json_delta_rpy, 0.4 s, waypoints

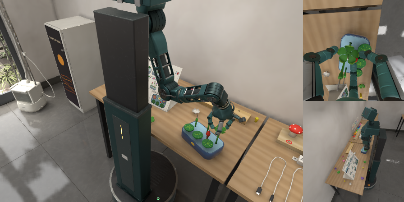R 71 -414 160, 0 0 -100, -78 62 0, 50, tips 0 -53 153, 21 12 153, -20 12 153. Base. Camera -672 -555 845, 64 47 -61, 60 -80 1

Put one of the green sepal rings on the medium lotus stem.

{"arm": {"position": {"x": 0.0, "y": -0.1, "z": -4.1}, "rotation": {"roll": -0.1, "pitch": 0.0, "yaw": 0.0}, "grip": 0.24, "thumb": {"thumb_x": 0.0, "thumb_y": 3.4, "thumb_z": -0.2}, "index": {"index_x": -3.6, "index_y": -1.8, "index_z": -1.4}, "middle": {"middle_x": 3.5, "middle_y": -1.7, "middle_z": -0.4}}}
